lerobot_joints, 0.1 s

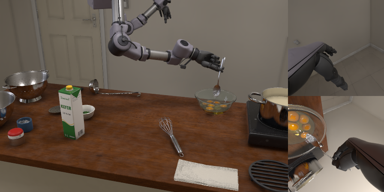R joints -18 37 96 -28 -28 -31, 460 -569 218, 49 -85 -18, 75 52 -42, 0, tips 15 42 123, 21 53 124, 5 52 123, -12 43 55, -28 40 50. L joints 16 -10 112 -39 -90 46, 515 310 315, 22 -1 -98, -54 -83 -12, 96, tips 15 12 123, 26 -105 124, 5 -106 125, -16 -106 122, -40 -102 103. Torso joints 705. Base. Camera -322 -1824 715, 27 87 -41, 96 -30 -1
{"right_j1.pos": -18.2, "right_j2.pos": 37.5, "right_j3.pos": 96.3, "right_j4.pos": -28.0, "right_j5.pos": -28.3, "right_j6.pos": -30.8, "right_grip.pos": 0, "right_thumb_x.pos": 15.0, "right_thumb_y.pos": 41.5, "right_thumb_z.pos": 123.2, "right_index_x.pos": 21.0, "right_index_y.pos": 53.3, "right_index_z.pos": 124.3, "right_middle_x.pos": 5.0, "right_middle_y.pos": 52.0, "right_middle_z.pos": 123.1, "right_ring_x.pos": -11.8, "right_ring_y.pos": 42.9, "right_ring_z.pos": 55.1, "right_little_x.pos": -27.7, "right_little_y.pos": 40.1, "right_little_z.pos": 50.4, "left_j1.pos": 16.0, "left_j2.pos": -10.0, "left_j3.pos": 112.1, "left_j4.pos": -39.0, "left_j5.pos": -90.2, "left_j6.pos": 45.7, "left_grip.pos": 100, "left_thumb_x.pos": 15.0, "left_thumb_y.pos": 12.0, "left_thumb_z.pos": 123.1, "left_index_x.pos": 25.9, "left_index_y.pos": -105.4, "left_index_z.pos": 124.4, "left_middle_x.pos": 5.0, "left_middle_y.pos": -106.2, "left_middle_z.pos": 125.3, "left_ring_x.pos": -16.1, "left_ring_y.pos": -106.4, "left_ring_z.pos": 121.7, "left_little_x.pos": -39.7, "left_little_y.pos": -102.0, "left_little_z.pos": 103.2, "t1.pos": 705.4, "forward.pos": 0.0, "left.pos": 0.0, "turn_left.pos": 0.0}

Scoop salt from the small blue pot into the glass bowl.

{"right_j1.pos": -22.8, "right_j2.pos": 43.1, "right_j3.pos": 91.7, "right_j4.pos": -51.1, "right_j5.pos": -21.8, "right_j6.pos": 3.5, "right_grip.pos": 0, "right_thumb_x.pos": 18.9, "right_thumb_y.pos": 69.7, "right_thumb_z.pos": 109.2, "right_index_x.pos": 19.0, "right_index_y.pos": 34.0, "right_index_z.pos": 113.5, "right_middle_x.pos": 5.0, "right_middle_y.pos": 41.7, "right_middle_z.pos": 117.2, "right_ring_x.pos": -11.7, "right_ring_y.pos": 43.0, "right_ring_z.pos": 55.5, "right_little_x.pos": -27.7, "right_little_y.pos": 40.2, "right_little_z.pos": 50.3, "left_j1.pos": 16.0, "left_j2.pos": -10.1, "left_j3.pos": 112.1, "left_j4.pos": -39.2, "left_j5.pos": -90.1, "left_j6.pos": 45.7, "left_grip.pos": 100, "left_thumb_x.pos": 15.0, "left_thumb_y.pos": 11.9, "left_thumb_z.pos": 123.1, "left_index_x.pos": 25.9, "left_index_y.pos": -105.4, "left_index_z.pos": 124.4, "left_middle_x.pos": 5.0, "left_middle_y.pos": -106.2, "left_middle_z.pos": 125.3, "left_ring_x.pos": -16.1, "left_ring_y.pos": -106.4, "left_ring_z.pos": 121.7, "left_little_x.pos": -39.7, "left_little_y.pos": -102.0, "left_little_z.pos": 103.2, "t1.pos": 705.5, "forward.pos": -0.2, "left.pos": 0.0, "turn_left.pos": 0.0}
